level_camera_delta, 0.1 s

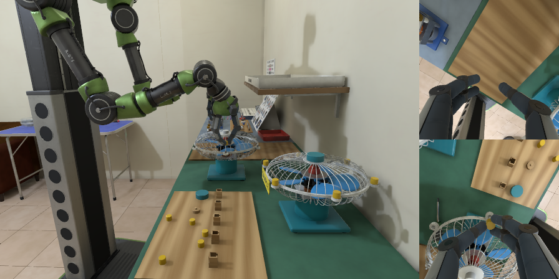R 49 224 837, -1 100 -1, -94 -1 -34, 4, tips 0 -12 145, 12 11 147, -12 8 146. L 21 224 1307, 0 100 0, 45 0 -89, 32, tips 0 25 145, 12 -24 146, -12 -24 146. Base. Camera 407, -1 25 97, 100 3 0

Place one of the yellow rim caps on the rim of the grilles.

R500504501500500499496t500508497i500490496m500494498 L500500500500500500501t500500500i500500500m500500500 B500500500
